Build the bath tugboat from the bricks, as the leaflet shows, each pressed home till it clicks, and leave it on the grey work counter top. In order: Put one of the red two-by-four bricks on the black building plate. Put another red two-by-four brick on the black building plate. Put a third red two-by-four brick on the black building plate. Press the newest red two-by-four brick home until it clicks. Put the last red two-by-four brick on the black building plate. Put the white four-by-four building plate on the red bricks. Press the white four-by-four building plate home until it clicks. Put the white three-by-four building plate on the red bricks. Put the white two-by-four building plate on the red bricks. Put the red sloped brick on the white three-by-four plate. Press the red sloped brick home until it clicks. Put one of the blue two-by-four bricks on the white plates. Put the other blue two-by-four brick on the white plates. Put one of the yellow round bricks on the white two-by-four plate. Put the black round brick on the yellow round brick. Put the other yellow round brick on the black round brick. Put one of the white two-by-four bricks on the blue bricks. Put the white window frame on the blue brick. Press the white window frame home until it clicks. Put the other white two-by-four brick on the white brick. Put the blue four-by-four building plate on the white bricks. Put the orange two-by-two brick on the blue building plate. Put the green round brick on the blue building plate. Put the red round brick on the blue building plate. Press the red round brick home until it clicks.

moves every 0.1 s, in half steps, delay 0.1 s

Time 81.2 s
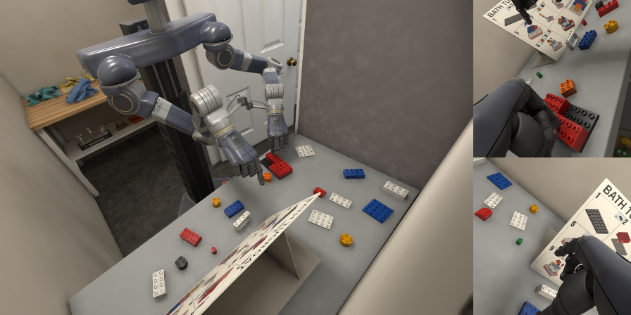C542 R491622368500600500566500425071t515488623i516606624m506543578r490540566l479540560e452627433 L517650419499597474506526596000t521456580i517452625m506457575r490459566l477462559e529614535

hold
R463514482496494495500t500512502i499488502 L498462501503500501500
R429530466491486493500t500516500i499483500 L497422499504500500500
R411538455490486491500t500515498i500485497 L492402497508500499500e547436471
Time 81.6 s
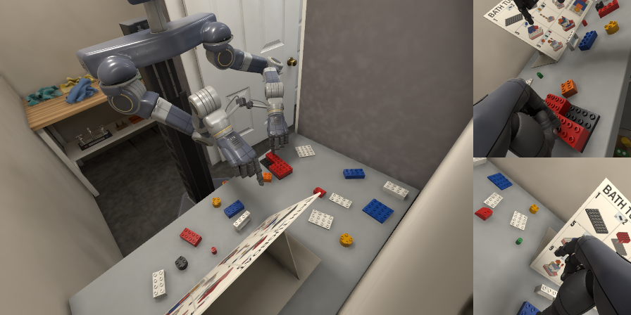C542 R489623367501600499568498426067t515491624i515603625m506544575r490540566l479540560e451629433 L518647420498597474506526596000t521456580i517452625m506457575r490459566l477462559e530613534

R408542452493488492500t500510492i500488488 L491396495513498499500e552422462
R408542452495490493500t501511486i501489484 L493394494513498499500e547416456
R409544454495490493500t501510488i500495492 L491394493513500499500e540416454
R410546456495490493500t500508498i501494498m500500498r500500499l500500499 L490394491515500500500e534410444
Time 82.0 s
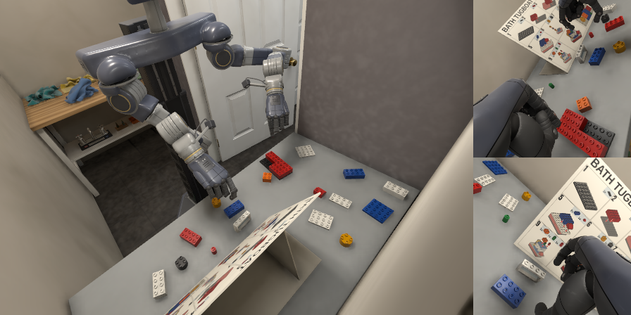C542 R469632357508599493574490434037t515510617i515580614m506544575r490540566l479540560e440638428 L517624419499598482505518598000t521456580i517452625m506457575r490459566l477462559e540597527

R410546456494490491500t500502496i500499497m500500499r500499500l500499500 L488396492517500500500e526406447
R411548455494490491500t500505498i501495498m500500499r500500499l500500499e463520478 L488410492519500499500e517412444
R416550456493490492500t501513494i502489496m500500497r500500497l500500498e469518476 L490428491520498501500e509426447
R432552464493488492500t501519494i503482494l501500497e470516484 L493458494
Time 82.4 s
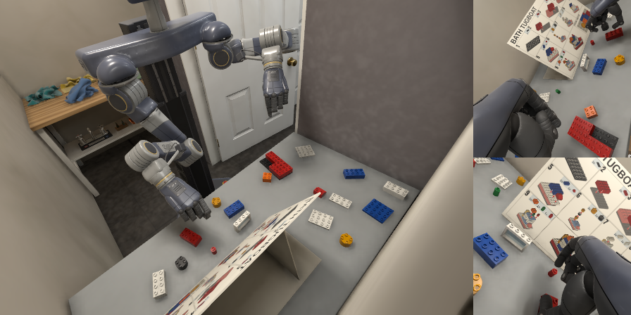C542 R450643347514598489578482440027t516518610i516576609m506544574r490540566l479539559e430644423 L515602418500600495505505600000t521456580i517452625m506457575r490459566l477462559e546576515

R449548475494490491500t500494498i499505499m500500501r500500501l500500501 L497486499504500500500
R472528489498494494500i498512501 L499500503
R491508499l500500502
Rt500495500m500500501
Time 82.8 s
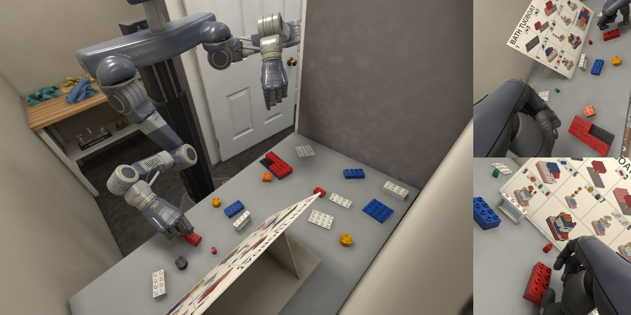C542 R439652341521597487581476447026t516518607i516575608m506544573r490540565l478539559e425647421 L514597417499600501505499600000t521456580i517452625m506457575r490459566l477462559e546570510

hold
hold
hold
hold
R501500502
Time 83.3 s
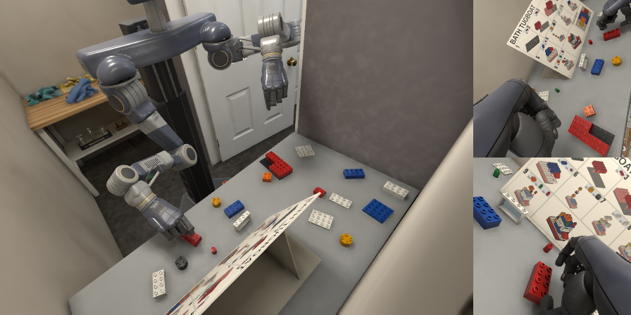C542 R439652341520597487581476447029t516516607i516578608m506544574r490540566l479539559e425647421 L514597417499600501505499600000t521456580i517452625m506457575r490459566l477462559e546571510

hold
R500500500
hold
R498498501
